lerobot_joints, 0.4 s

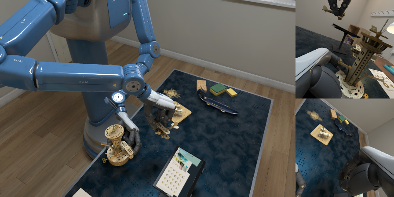R joints 64 76 -80 116 78 -49 -26, 621 -390 239, 12 -23 -97, 47 87 -15, 0, tips 21 57 176, 34 71 178, 8 76 177, -14 61 79, -31 59 72. L joints 25 -7 -91 74 -46 -45 149, 461 -470 40, 14 -86 -49, -99 -11 -9, 86, tips 22 -4 177, 34 -95 178, 9 -127 178, -14 -61 80, -31 -59 73. Torso joints 502. Camera 895 -917 932, -38 63 -67, 86 51 -1
{"right_j1.pos": 63.9, "right_j2.pos": 75.8, "right_j3.pos": -79.5, "right_j4.pos": 116.3, "right_j5.pos": 77.8, "right_j6.pos": -49.2, "right_j7.pos": -25.7, "right_grip.pos": 0, "right_thumb_x.pos": 21.4, "right_thumb_y.pos": 57.0, "right_thumb_z.pos": 176.2, "right_index_x.pos": 34.0, "right_index_y.pos": 70.9, "right_index_z.pos": 178.1, "right_middle_x.pos": 8.4, "right_middle_y.pos": 75.7, "right_middle_z.pos": 176.8, "right_ring_x.pos": -14.1, "right_ring_y.pos": 60.8, "right_ring_z.pos": 79.4, "right_little_x.pos": -31.3, "right_little_y.pos": 59.3, "right_little_z.pos": 72.0, "left_j1.pos": 24.7, "left_j2.pos": -7.0, "left_j3.pos": -90.6, "left_j4.pos": 73.8, "left_j5.pos": -45.7, "left_j6.pos": -45.1, "left_j7.pos": 149.5, "left_grip.pos": 63, "left_thumb_x.pos": 21.6, "left_thumb_y.pos": -3.7, "left_thumb_z.pos": 177.0, "left_index_x.pos": 33.9, "left_index_y.pos": -95.3, "left_index_z.pos": 178.4, "left_middle_x.pos": 9.0, "left_middle_y.pos": -126.6, "left_middle_z.pos": 177.6, "left_ring_x.pos": -14.1, "left_ring_y.pos": -61.2, "left_ring_z.pos": 79.5, "left_little_x.pos": -31.2, "left_little_y.pos": -59.4, "left_little_z.pos": 72.6, "t1.pos": 501.8}

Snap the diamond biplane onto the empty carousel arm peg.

{"right_j1.pos": 64.3, "right_j2.pos": 84.2, "right_j3.pos": -76.3, "right_j4.pos": 112.3, "right_j5.pos": 98.3, "right_j6.pos": -55.2, "right_j7.pos": -59.5, "right_grip.pos": 0, "right_thumb_x.pos": 22.5, "right_thumb_y.pos": 69.5, "right_thumb_z.pos": 171.3, "right_index_x.pos": 31.2, "right_index_y.pos": 63.5, "right_index_z.pos": 174.2, "right_middle_x.pos": 8.4, "right_middle_y.pos": 71.7, "right_middle_z.pos": 175.2, "right_ring_x.pos": -14.2, "right_ring_y.pos": 60.3, "right_ring_z.pos": 79.7, "right_little_x.pos": -30.2, "right_little_y.pos": 59.3, "right_little_z.pos": 72.6, "left_j1.pos": 24.7, "left_j2.pos": -7.1, "left_j3.pos": -90.5, "left_j4.pos": 73.7, "left_j5.pos": -45.7, "left_j6.pos": -45.2, "left_j7.pos": 149.4, "left_grip.pos": 52, "left_thumb_x.pos": 21.0, "left_thumb_y.pos": -20.8, "left_thumb_z.pos": 177.6, "left_index_x.pos": 32.7, "left_index_y.pos": -85.1, "left_index_z.pos": 175.2, "left_middle_x.pos": 8.9, "left_middle_y.pos": -119.9, "left_middle_z.pos": 176.9, "left_ring_x.pos": -14.3, "left_ring_y.pos": -61.6, "left_ring_z.pos": 79.2, "left_little_x.pos": -30.7, "left_little_y.pos": -59.3, "left_little_z.pos": 72.6, "t1.pos": 501.6}
